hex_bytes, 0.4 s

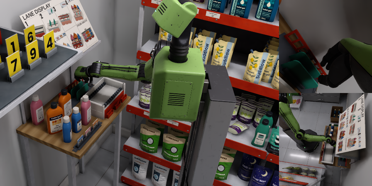R -254 1133 1690, 3 86 52, -92 -18 35, 21, tips 15 29 124, 24 65 126, 6 65 125, -10 40 66. Base. Camera 2125, 4 58 81, 100 -7 0

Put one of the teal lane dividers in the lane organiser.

8737F69B4938842867C6D800800800800800800800800800800800800800800800
